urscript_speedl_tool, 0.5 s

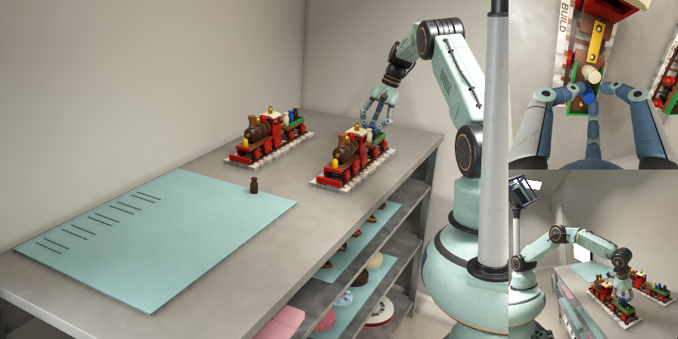R 402 572 1747, -32 95 -4, -64 -18 74, 27, tips 0 -22 146, 18 10 145, -19 11 146. Base. Camera 683, 0 39 92, 100 -1 0

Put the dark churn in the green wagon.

speedl(in_tool([0.014, 0.008, -0.042, 0.00, 0.00, 0.00]), a=5)
rq_move(203)
set_thumb([0.000, -0.002, 0.002])
set_index([0.000, 0.000, 0.000])
set_middle([0.000, 0.000, 0.000])
set_base([0.000, 0.000, 0.000])
